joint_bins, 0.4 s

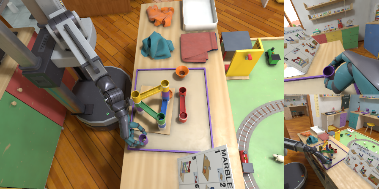R joints 54 84 71 -20 -27 87, 484 -605 840, 72 -26 -64, -34 -94 0, 32, tips 15 23 122, 24 70 123, 6 69 123, -8 28 67, -17 31 57. Torso joints 515. Base. Camera 607 -832 1662, -13 48 -87, 99 3 -14

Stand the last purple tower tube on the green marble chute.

128 134 127 132 122 124 47 128 128 128 128 128 128 128 128 128 128 128 127 128 128 128 128 128 128 128
